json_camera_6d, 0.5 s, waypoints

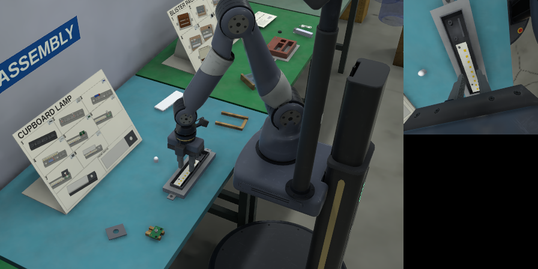R -51 105 1690, 0 78 63, 89 28 -35, 29. Base. Camera 1204, 0 -78 -63
{"arm": {"position": [-0.051, 0.105, 1.690], "rotation": [0.454, -0.557, 0.695, 0.891, 0.285, -0.354], "gripper": 0.029}, "base": [0.000, 0.000, 0.000]}

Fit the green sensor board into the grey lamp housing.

{"arm": {"position": [-0.089, 0.145, 1.582], "rotation": [0.436, -0.562, 0.703, 0.900, 0.274, -0.339], "gripper": 0.029}, "base": [0.000, 0.000, 0.000]}
